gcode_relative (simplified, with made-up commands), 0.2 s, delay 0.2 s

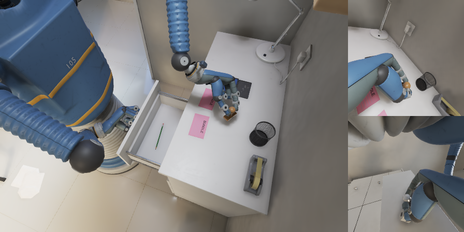R 391 9 73, 82 30 -49, 0 85 53, 12, tips 30 47 176, 32 99 179, 11 72 102, -19 69 90. L 850 118 306, 60 -53 -59, -49 -83 25, 12, tips 26 -46 198, 29 -97 200, 11 -72 102, -18 -68 91. Camera 812 -386 1057, -23 44 -87, 93 37 -6

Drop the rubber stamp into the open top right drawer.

T1 G91 G1 X0.0 Y0.0 Z0.0 A0.0 B0.0 C0.0 S0.0
T2 G91 G1 X-39.4 Y-5.7 Z3.6 A0.2 B1.7 C-0.3 S0.0
